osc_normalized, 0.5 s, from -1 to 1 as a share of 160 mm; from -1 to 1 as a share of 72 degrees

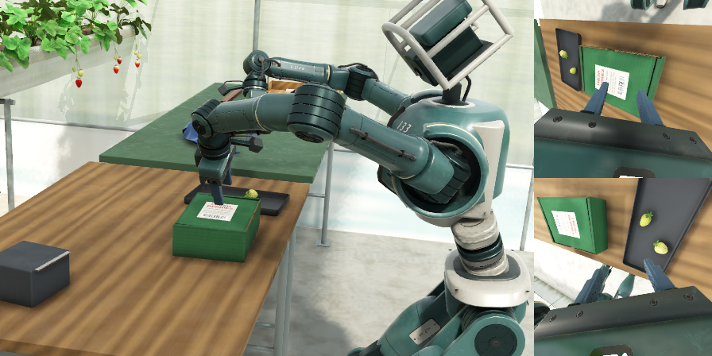R 503 -261 182, -8 44 -89, 32 -84 -44, 72. L 495 108 154, -3 -51 -86, 7 85 -51, 50. Base. Camera 150 1633 643, 15 -95 -28, -98 -18 5

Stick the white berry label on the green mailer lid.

[0.000, 0.000, 0.000, 0.000, 0.000, 0.000, -0.31, -0.126, 0.281, 0.150, 0.000, 0.000, 0.000, 0.09, 0.000, 0.000, 0.000]
